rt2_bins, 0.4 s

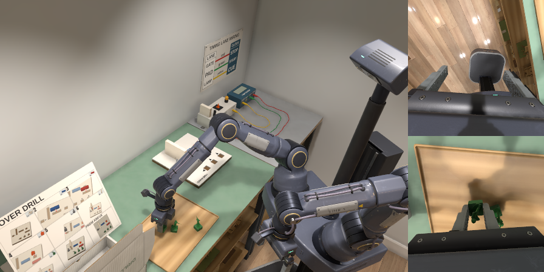R 598 -239 60, 1 -1 -100, -75 -66 0, 27. L 408 180 321, 0 0 -100, 0 -100 0, 110. Base. Camera 941 639 1236, -39 -70 -60, -90 42 10

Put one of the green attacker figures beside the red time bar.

0 92 59 136 129 129 124 254 128 128 128 128 128 128 0 128 128 128
